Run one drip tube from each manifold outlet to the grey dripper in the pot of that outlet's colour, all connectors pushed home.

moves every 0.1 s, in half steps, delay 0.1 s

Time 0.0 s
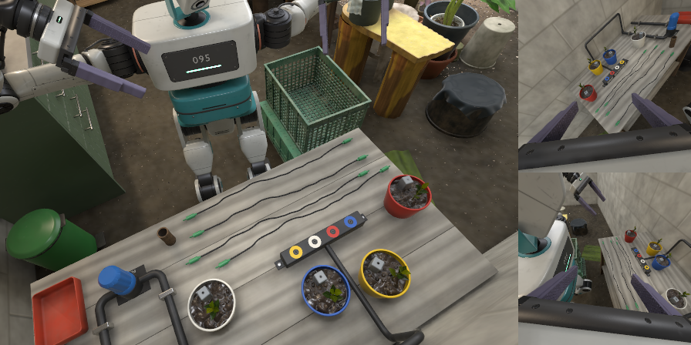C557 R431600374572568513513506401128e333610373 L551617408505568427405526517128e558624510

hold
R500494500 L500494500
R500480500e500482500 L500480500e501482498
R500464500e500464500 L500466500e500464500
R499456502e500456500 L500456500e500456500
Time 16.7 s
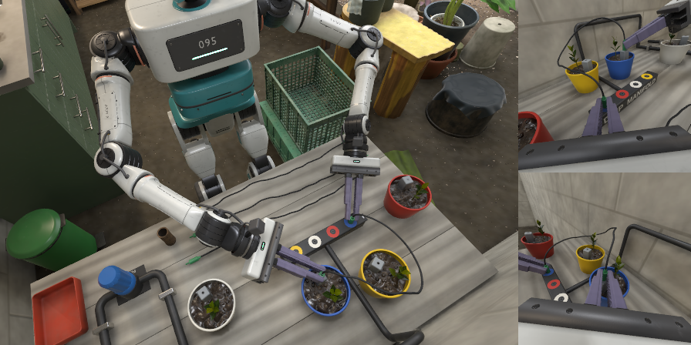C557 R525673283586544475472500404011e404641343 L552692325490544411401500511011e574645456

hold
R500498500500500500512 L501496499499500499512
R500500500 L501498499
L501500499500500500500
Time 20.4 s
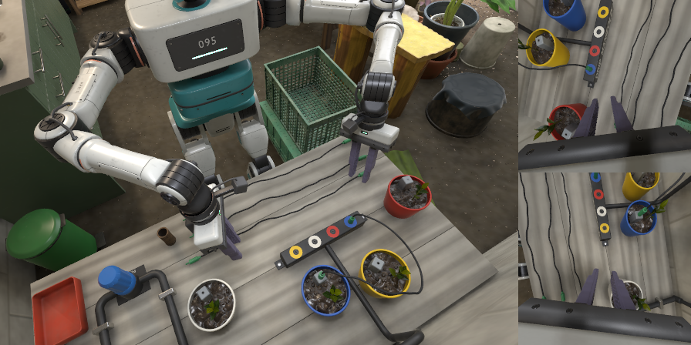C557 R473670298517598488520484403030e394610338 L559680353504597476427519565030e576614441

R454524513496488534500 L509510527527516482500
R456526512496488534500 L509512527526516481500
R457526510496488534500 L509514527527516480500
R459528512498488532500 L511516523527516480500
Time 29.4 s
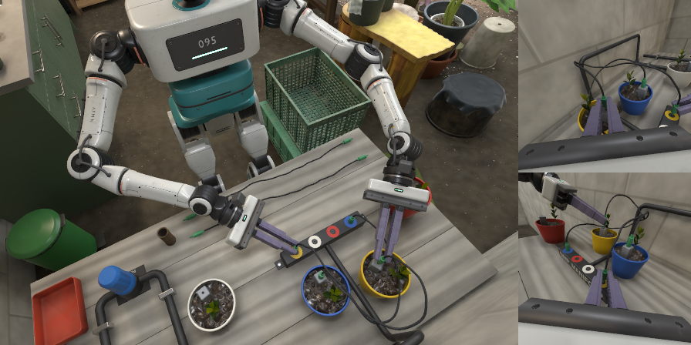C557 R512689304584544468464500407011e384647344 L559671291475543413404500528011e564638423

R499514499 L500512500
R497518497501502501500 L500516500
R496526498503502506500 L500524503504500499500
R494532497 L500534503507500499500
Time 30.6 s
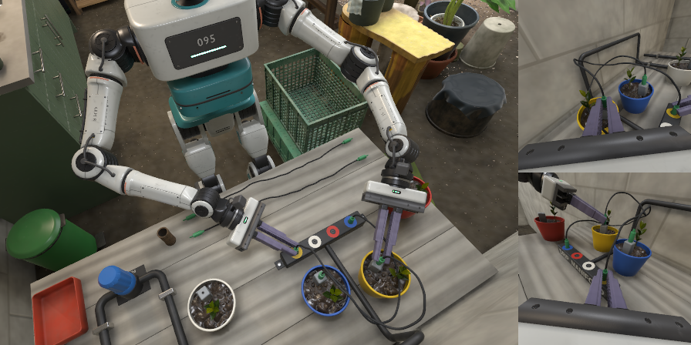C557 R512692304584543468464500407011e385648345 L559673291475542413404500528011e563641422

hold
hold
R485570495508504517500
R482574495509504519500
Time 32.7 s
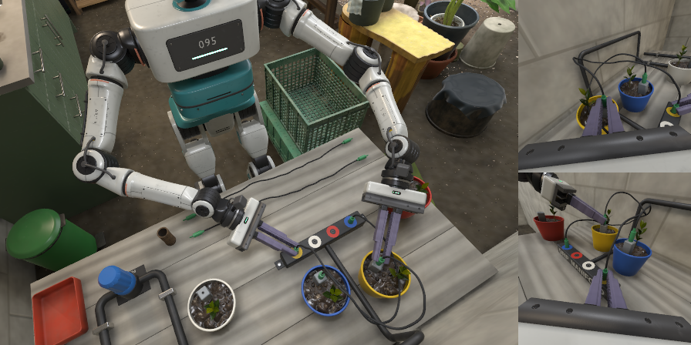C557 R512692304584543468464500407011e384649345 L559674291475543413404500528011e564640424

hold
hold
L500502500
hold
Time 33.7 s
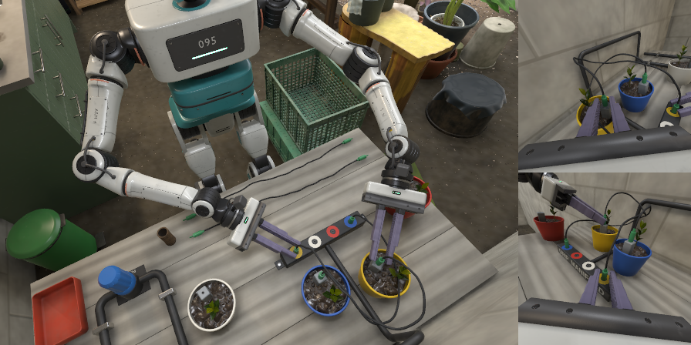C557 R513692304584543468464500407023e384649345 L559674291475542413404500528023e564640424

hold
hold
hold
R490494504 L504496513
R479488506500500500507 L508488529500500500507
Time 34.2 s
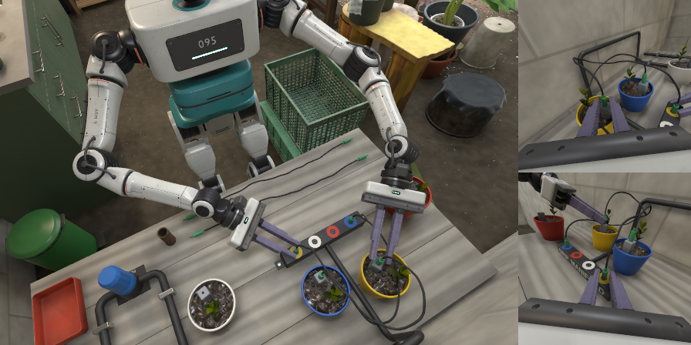C557 R512692304584543468464500407023e384650346 L559674291475542413404500528023e565640425

R464478512500498503500 L513474551503502497500
R453472517500496508500 L511468570509504495500
R453472517499492520500e465424478 L509468571516508488500
R456478514499488531500e484400471 L505478567523514481500
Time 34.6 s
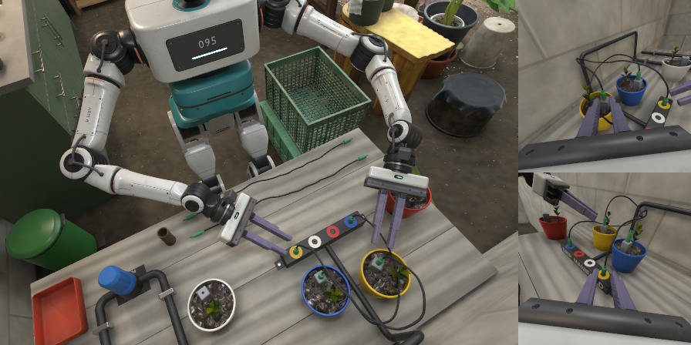C557 R504688307583547469466498406030e375641344 L561669304475547415404502530030e573633437

R459482512499486534500 L505486561526516478500
R460486513499486534500 L506492558526514478500
R461486512499486534500 L504494557526514478500
R461486512500484535500 L503496558527514480500
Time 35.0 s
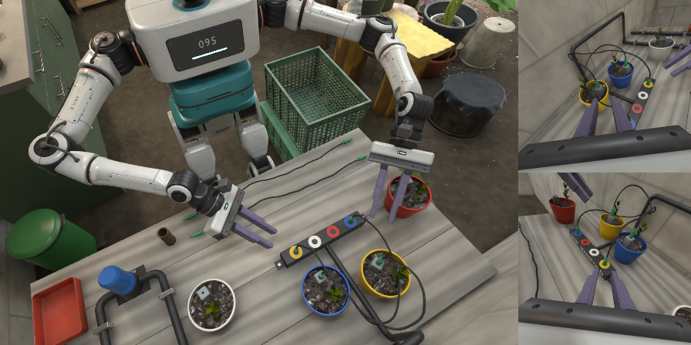C557 R495683309571566476477490403030e374624340 L562666317476566429409511540030e575624440

R460488513499484537500 L503498558527514480500
R461490515498486535500 L501502559527514480500
R461492515499486534500 L501504559526514478500
R459492512499486534500 L503508558526514478500e501472499
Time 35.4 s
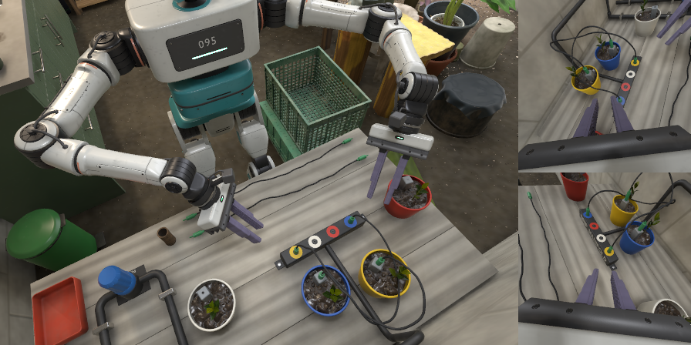C557 R486681312554582482491484402030e377615339 L563666330481582446416515552030e576618441

R457494513499486534500e513478499 L501510557527514480500e499472496
R459496514499488534500e528466498 L500510558527514480500
R459500512499488534500 L500514558526514478500
R459496512498486535500 L501514557526514478500
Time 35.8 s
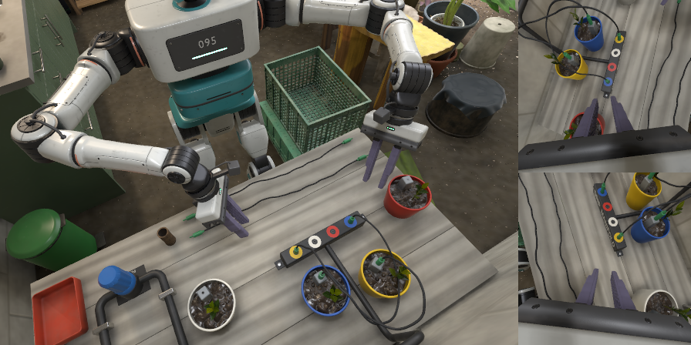C557 R477680315533593486506483402030e382608339 L563668343491593465425517564030e576613441

R457502513498486535500 L501518557528514477500
R459504512499486534500 L501518554527514480500
R459506512499486534500 L501522554527514480500
R459508512499486534500 L504524554526514478500
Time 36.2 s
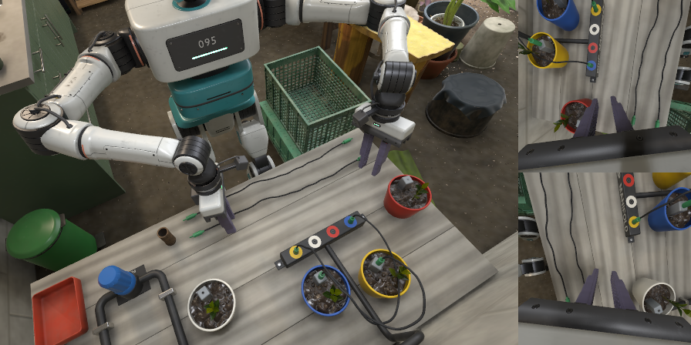C557 R467680318509599487521485403030e388604339 L564672355505599484435515575030e575611439

R459512512499486534500 L503526552526514478500
R460512510499486534500 L503526552527514480500
R460514510498488535500 L504528551527512480500
R460518510496488534500 L504532551526512478500
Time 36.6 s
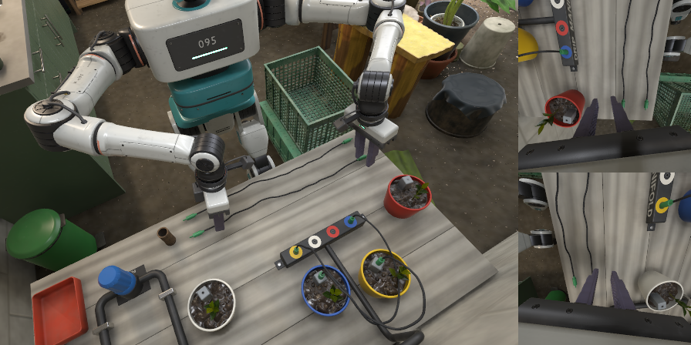C557 R458683320485598486534491406030e396602339 L564677367520598503446509584030e574611436

R459524509498486532500 L507538551526514478500
R457530507499488531500 L508544553523512481500
R463534502499492520500 L511550547516508488500
R470536501500496508500 L513550540
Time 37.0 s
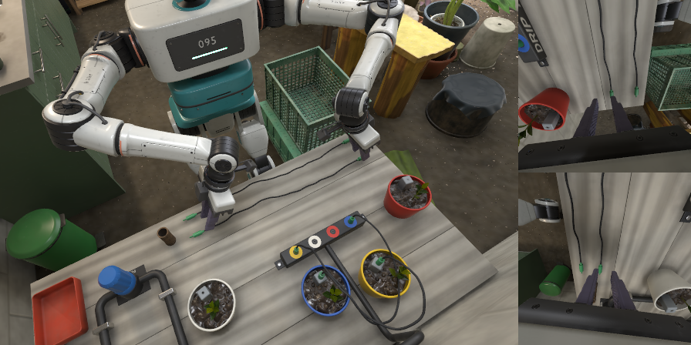C557 R449688322464591482544499410030e402605339 L566686378536592517455501589030e574614434

R477530499 L511540526501500499500
R489520497 L510526513
R496510498 L506514506
hold
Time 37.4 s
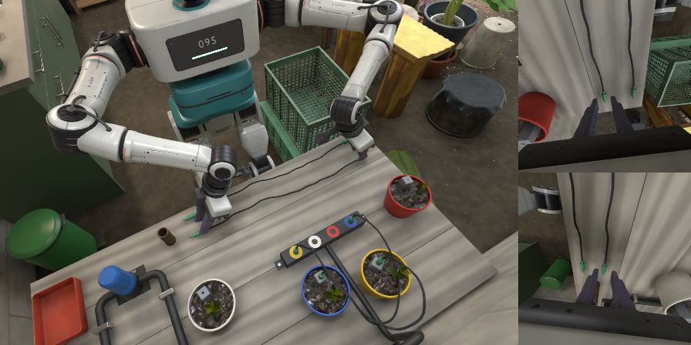C557 R445694321462591481545500411030e400607339 L568694383537591518455500589030e575617437

R500500500
hold
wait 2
L500498497
R500498500
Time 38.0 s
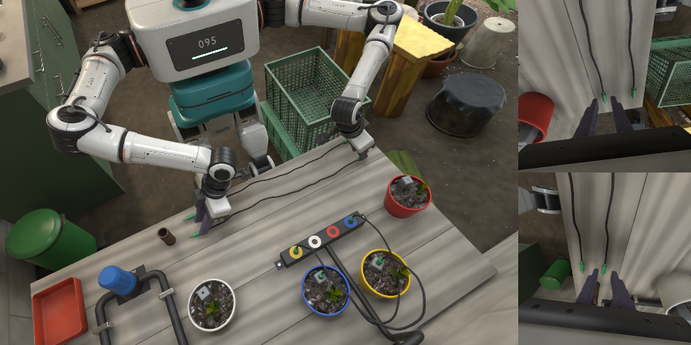C557 R445694321463591481545500411030e400607339 L568694383537591518455500589030e575616437

hold
hold
hold
R497506500500500500493 L503504500500500500493
R494514500 L506512503
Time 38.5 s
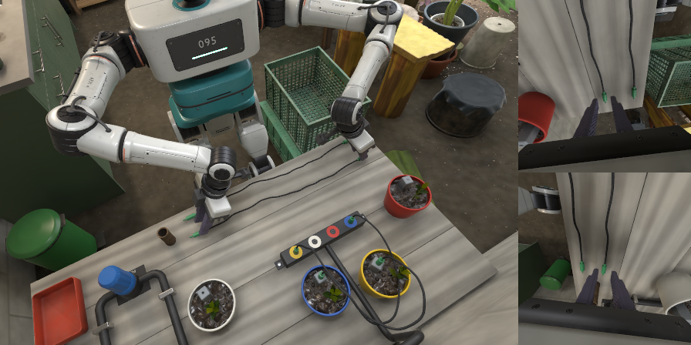C557 R445694321463591481545500411030e400607339 L569694383537591518455500589030e575617437

R490522498 L510522505
R490526495 L511526506501502501500
R489528494 L511526506
R490526495 L510524505
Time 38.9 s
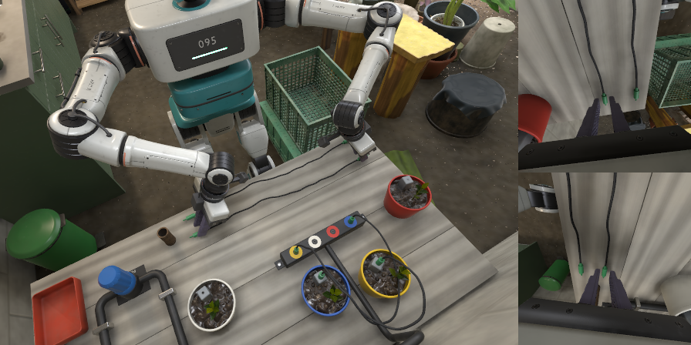C557 R443700321463591481545500410023e399610338 L571699384537591519456499590023e575619438

R492520497 L507520504
R493516496499500501500 L506516503
R494512497 L504512502
R497508500 L503506500
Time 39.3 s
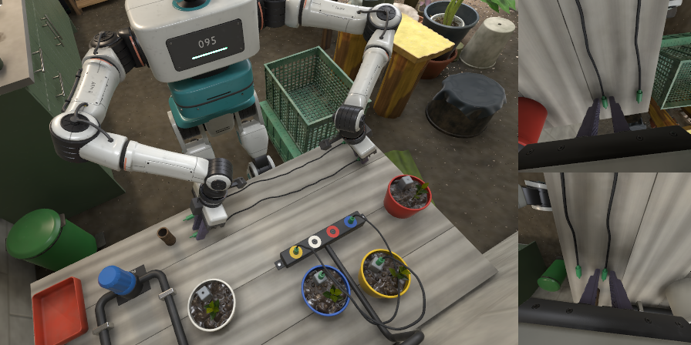C557 R441703320462590481545500410023e398612338 L572703385537591519456499590023e575620439

L501502501
hold
hold
R500500500500500500477 L500500500501500499477
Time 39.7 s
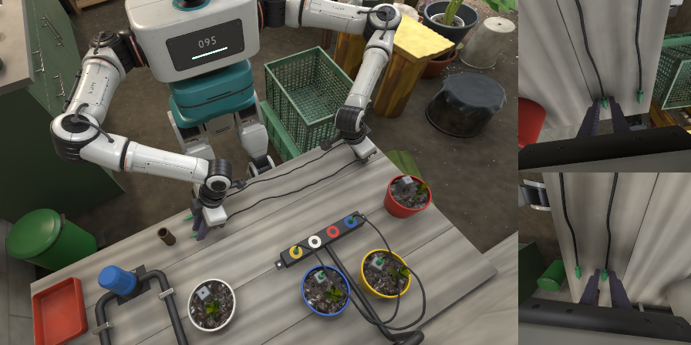C557 R441704320462590481545500410023e398612338 L572703385537591519456500590023e575620439

hold
L499500499500500500500
hold
L500500500
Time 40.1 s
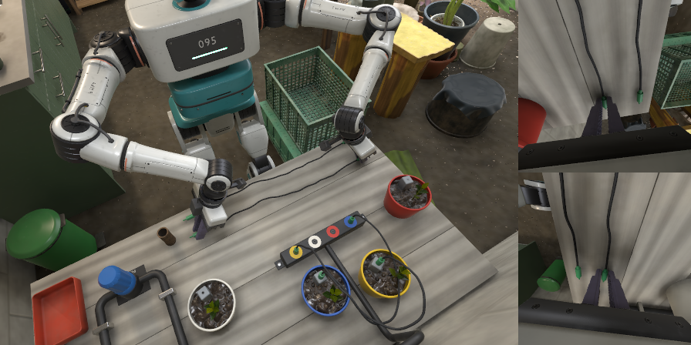C557 R441704320462590481545500410012e398612338 L572703385537591519456499590011e575620438

hold
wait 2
R500484500e499484501 L500484500
R500464500 L500462500e503476503
R501438501501500499500 L499436499499498501500
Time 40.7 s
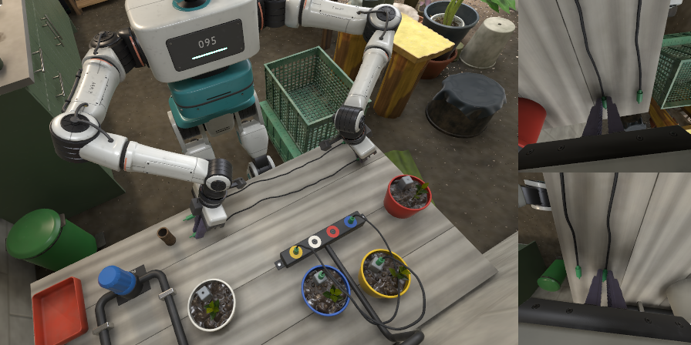C557 R441701320462591481545500411011e398609338 L572701385537591519456499590011e575618439

R504418502502502496500 L496418498497496503500
R510406502500508489500 L497408497493492507500
R516404502502514482500 L500404494486486511500
R521410502502516476500 L502410493480482516500
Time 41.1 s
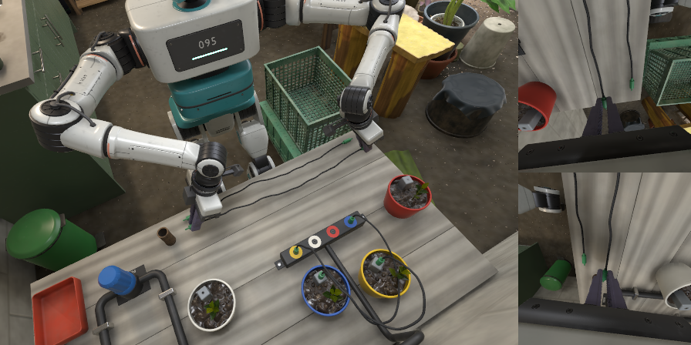C557 R443683320468593482541497409011e391599340 L572683384533593516452502588011e577611444

R527420502502518473500 L504420493478482518500
R534428501502518470500 L509430489477480519500
R541434500501518469500 L510434485475480518500
R548440498501518469500e480478508 L512440483475480518500
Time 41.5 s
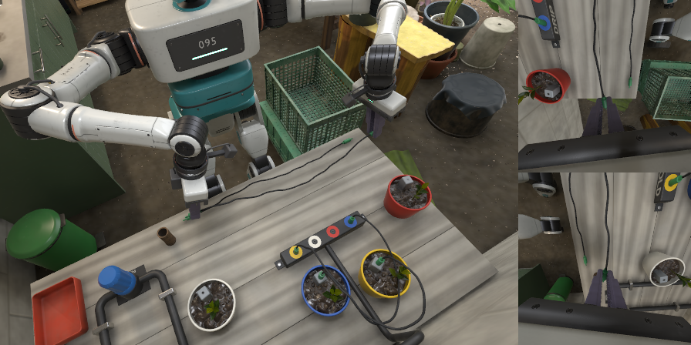C557 R449665321486598487527491404011e384594342 L573665382518598502439509579011e578608454

R552444500501518469500 L513444485474482516500
R558450500499516470500 L516450482474482516500
R562458499498516469500 L517456481473482518500
R568462499498516466500 L518464478473484518500
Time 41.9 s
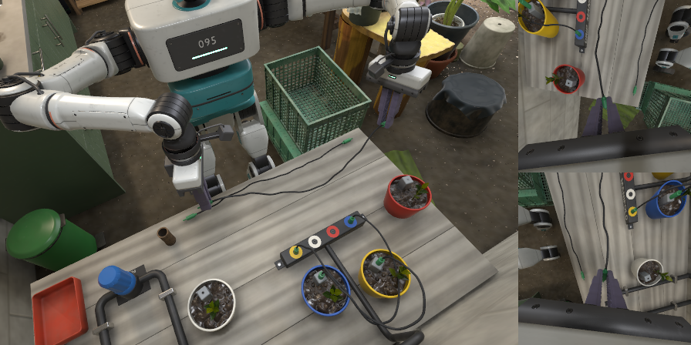C557 R461654321507599487512487402011e382591343 L576653378506599485427515567011e579607462

R571468499498514466500 L519468476473484518500
R575476501499514467500 L518476475473484518500
R579482499499512467500 L519482474471486516500
R582488499498512466500 L519488474470486518500
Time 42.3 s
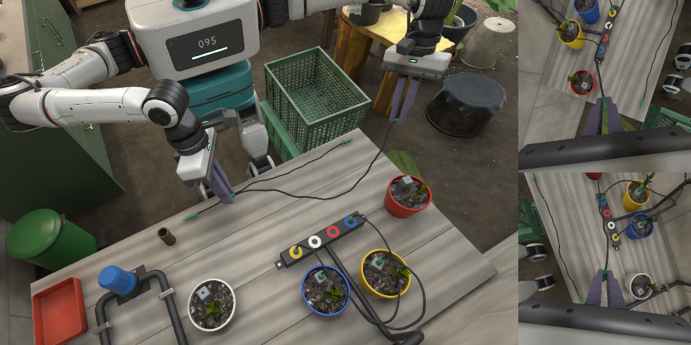C557 R477647321530594485497485401011e383593342 L580647373496593465417517554011e579609469

R583492501497510465500 L522492474471488519500
R583498501497510465500e511516495 L522498474471490519500
R585500499498508463500e511516495 L519500474470490518500
R583500501500508465500e513522493 L519500474470490518500
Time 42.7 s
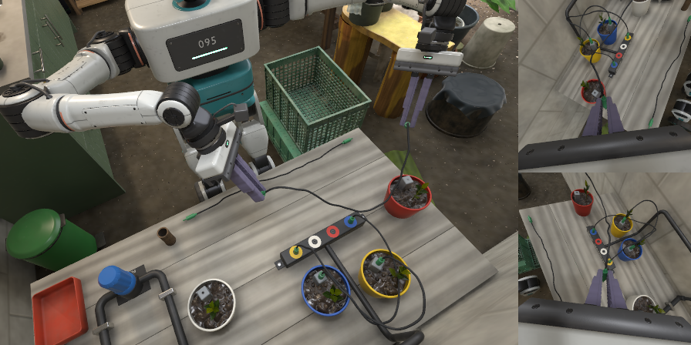C557 R496646320552583480485486402011e386596341 L585646367487582444411515542011e579613476

R581500501500508465500 L518498475470492520500
R579504499498506463500 L516502474470492520500
R576510499498504463500 L516504474470492520500
R571520499501504463500 L513510473471494522500
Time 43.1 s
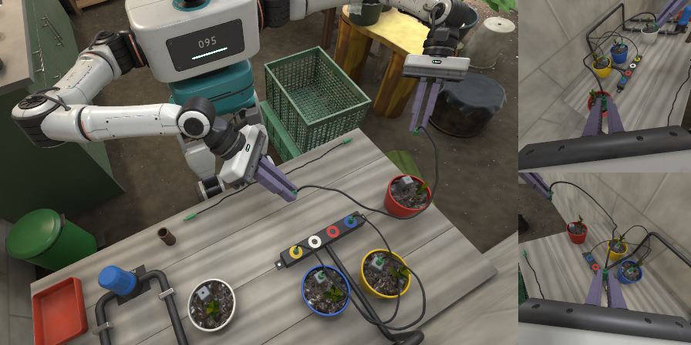C557 R514646321571566476477491403011e391604339 L588646362480565426406510534011e578616481

R567532498501504463500 L512516475471494522500
R567550498501504469500 L509526472474494519500
R565564496501502475500 L508536471480496514500
R554580493500502483500 L504544472488498508500
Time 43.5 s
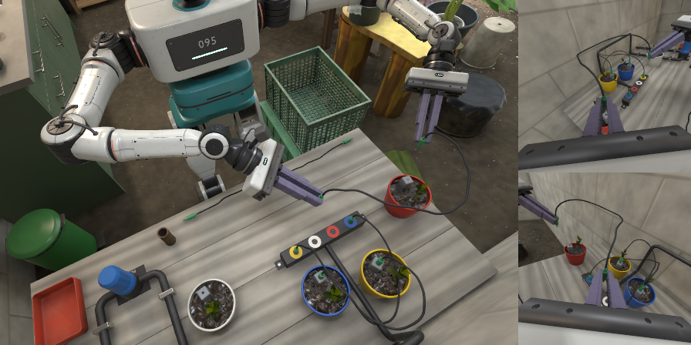C557 R529655321584547475473498404011e398620338 L591650356476545414404502528011e578618482

R540592493e536574512 L499548473
R527590494 L496546479
R519582493 L495544483500500500500e503506480
R513570493 L496536487e502506484
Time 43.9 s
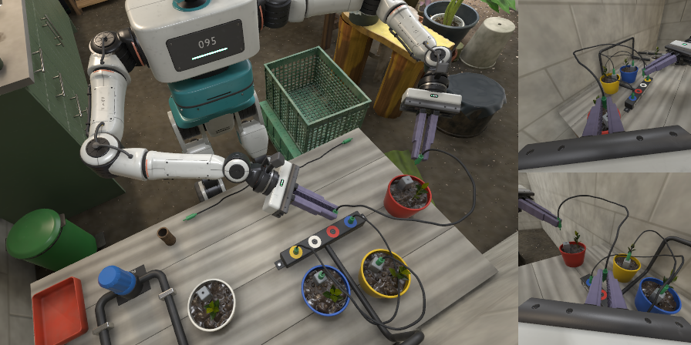C557 R537674319587543475472500404011e405635341 L591660350475542413404500528011e578621477

R510556496 L495528489e503506483
R507540499 L497522491
R504526499 L497514494
R501514499 L499508499
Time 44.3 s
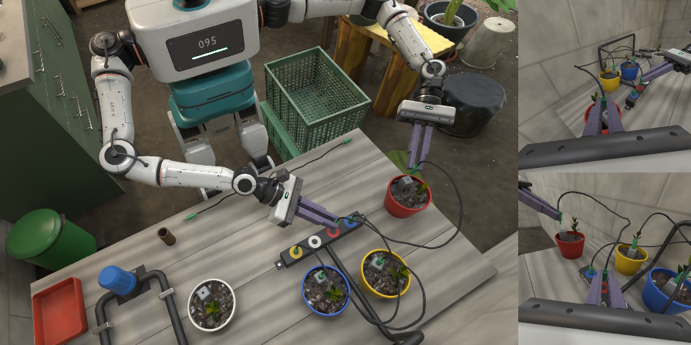C557 R539685319587543475472500404011e408641344 L590666348475542413404500528011e579622474

hold
hold
hold
hold
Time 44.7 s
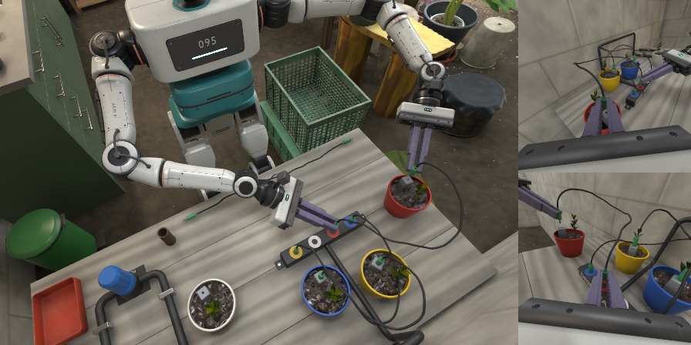C557 R539686319587543475472500404011e408641344 L590667348475542413404500528011e579622474

hold
hold
L500500500
hold
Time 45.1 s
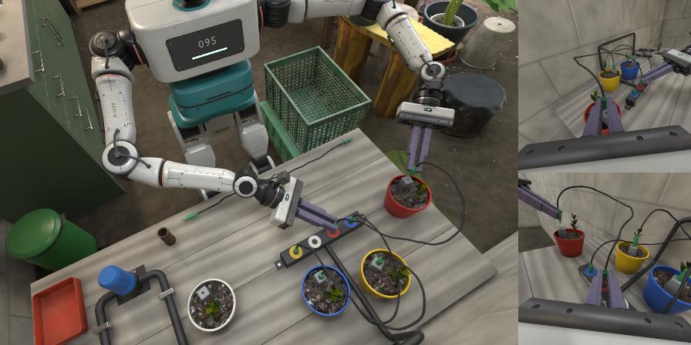C557 R539686319587543475472500404011e408641344 L590667348475542413404500528011e579622474

R499502499 L500504500
R499504499499500499500 L500508497
R497510497500500497500 L500510497499500501500
R499512496500500497500 L501512499
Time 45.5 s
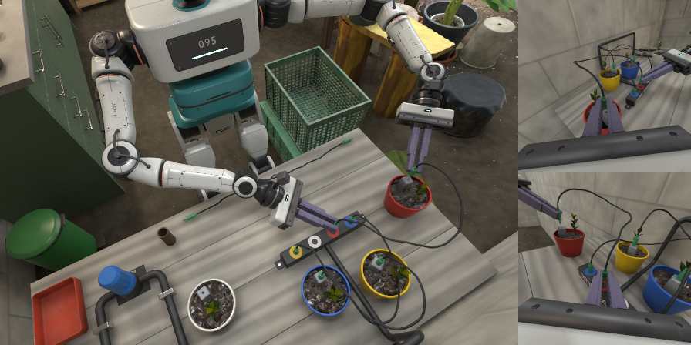C557 R539686318587542475472499404011e407643344 L590668347475541413404500528011e579623474

R500510497 L501512499
R500506500 L500510500
R500508500 L500508500
R500512500 L500510500
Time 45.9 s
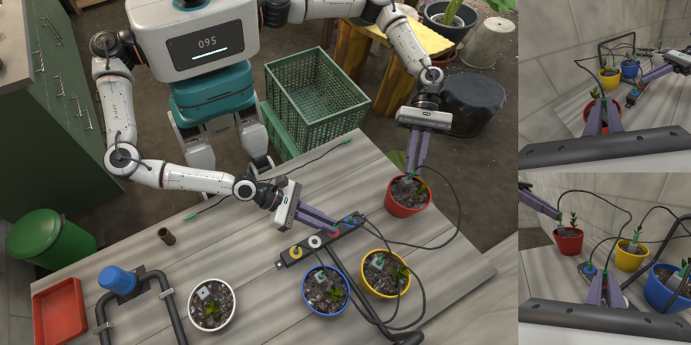C557 R539688318587542475472500404011e407644345 L590670347475541412404500528011e579624473

R500514500 L500514500
R499516499500500503500 L499518501503500500500
R499524499501502504500 L499524501
R497530497503502506500 L500532503507502499500
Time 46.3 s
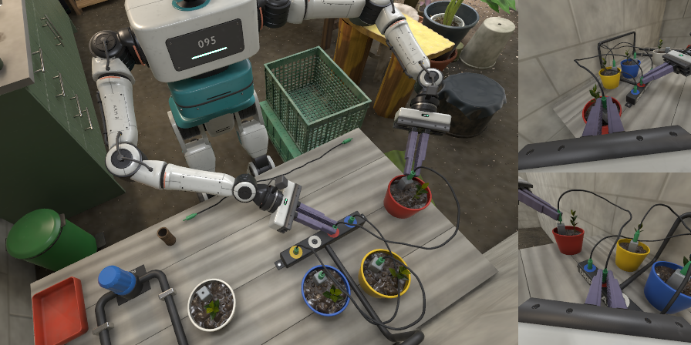C557 R539690318587541475472499404011e408646345 L590672347475541412404500527011e579624473

R496536496504502507500 L500538503
R494544494504502510500 L500544503510500499500
R494550494503502511500 L500550503513500499500
R493556493504502513500 L501556504
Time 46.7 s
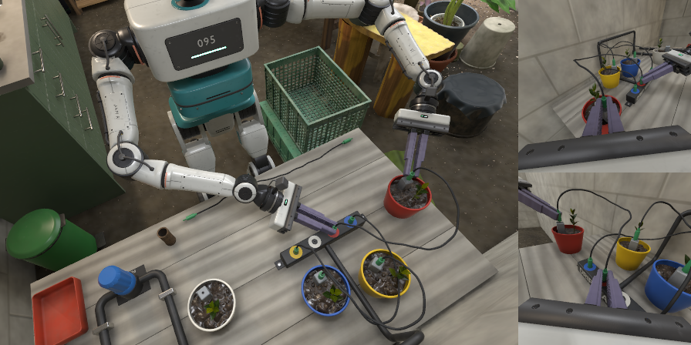C557 R539691318587542474472500404011e409646346 L590673347475541412404501527011e579625472

R492558491 L501560504514502500500
R490554493505504514500 L500562506
R490556493
hold
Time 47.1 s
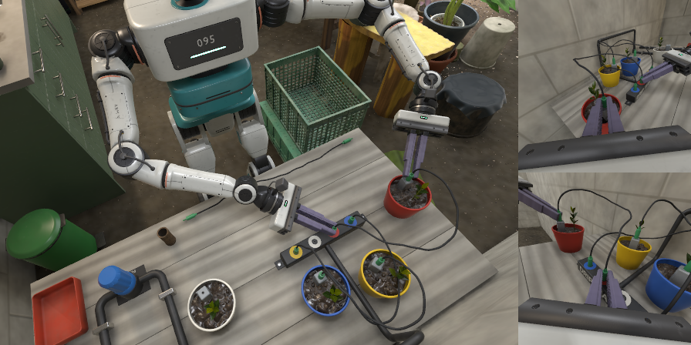C557 R539692318587542475472500404011e409646346 L590674347475541412404500528011e579625471

hold
R494538494504502510500 L500538503510502499500
R497524497503502506500 L499522501506502500500
R499510499500500503500 L500510500503500500500
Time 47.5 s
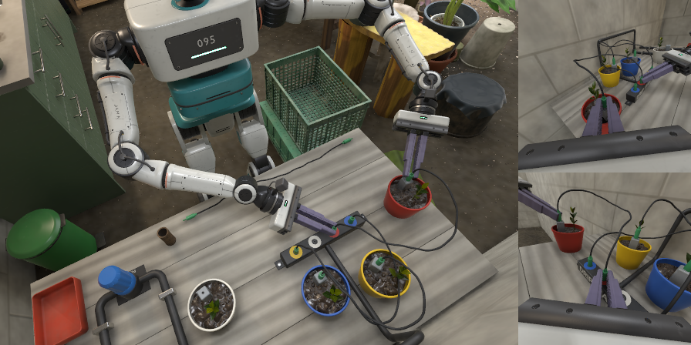C557 R539692318587542475472500404011e408647346 L590674347475541412404500528011e579625472

R501498501500498500500 L500498500500500500500
R501494501 L499496499
R501494501500500500500 L499494499
R501494501499500499500
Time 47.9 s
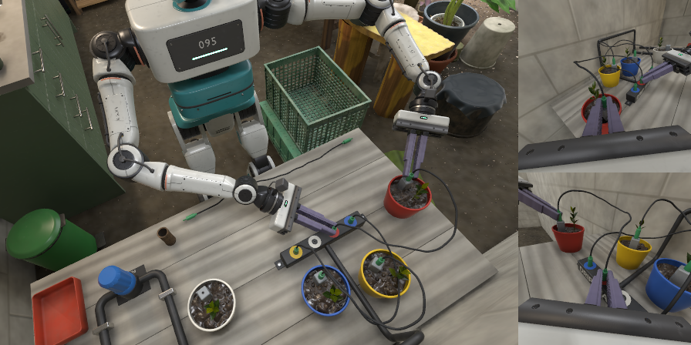C557 R539692318587542475472500404011e408647346 L590674347475541412404500528011e579625473

hold
hold
R501496501499500499512 L500498500499500501512
R500498500500500500500 L500500500500500500500
R500500500
